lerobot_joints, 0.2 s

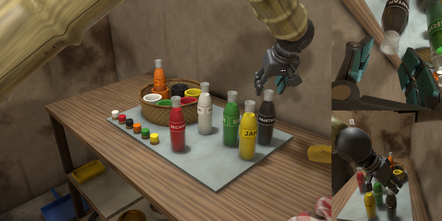R joints 132 28 11 78 6 -36 -68, 957 -355 219, 41 40 -82, -71 71 0, 54. Torso joints 589. Camera 142 -732 581, 62 64 -45, 69 -72 -6
{"j1.pos": 131.7, "j2.pos": 28.2, "j3.pos": 11.3, "j4.pos": 77.6, "j5.pos": 6.3, "j6.pos": -36.3, "j7.pos": -67.8, "grip.pos": 48, "t1.pos": 588.8}

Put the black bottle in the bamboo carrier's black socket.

{"j1.pos": 130.6, "j2.pos": 28.3, "j3.pos": 11.8, "j4.pos": 77.4, "j5.pos": 6.3, "j6.pos": -35.5, "j7.pos": -68.1, "grip.pos": 48, "t1.pos": 588.9}
